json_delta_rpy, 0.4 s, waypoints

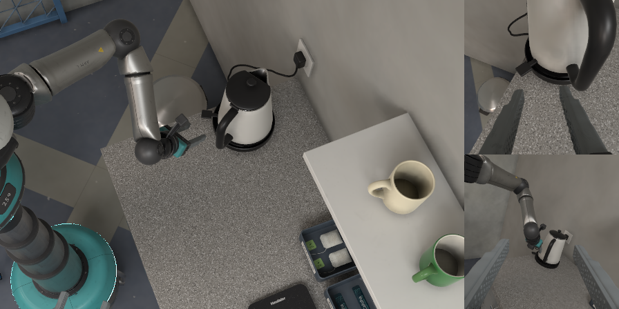R 352 -138 1356, -12 99 -8, 97 14 22, 80. L 343 404 1042, 20 66 -72, 95 -30 0, 44. Camera 671 -238 2689, -12 35 -93, 92 38 3

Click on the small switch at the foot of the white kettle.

{"right": {"position": {"x": 0.6, "y": -0.3, "z": -0.2}}, "left": {"position": {"x": -18.8, "y": 75.1, "z": -24.7}, "rotation": {"roll": -1.3, "pitch": 0.7, "yaw": -3.9}}}
